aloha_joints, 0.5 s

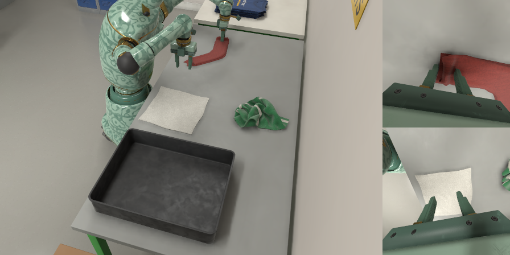R joints 156 56 -102 114 -104 129 -78, 457 -260 202, 0 0 -100, 100 0 0, 49. L joints 133 68 -113 106 -109 100 10, 532 354 15, 0 -8 -100, 7 -99 8, 39. Torso joints 121. Base. Camera 815 -1437 1063, -18 67 -72, 96 27 1
[2.329, 1.182, -1.971, 1.858, -1.909, 1.740, 0.168, 0.35, 2.715, 0.979, -1.783, 1.989, -1.815, 2.258, -1.359, 0.45, 0.121, 0.000, 0.000, 0.000]

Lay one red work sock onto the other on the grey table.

[2.319, 1.157, -1.957, 1.871, -1.903, 1.735, 0.207, 0.12, 2.715, 0.979, -1.783, 1.989, -1.815, 2.258, -1.359, 0.45, 0.121, 0.000, 0.000, 0.000]
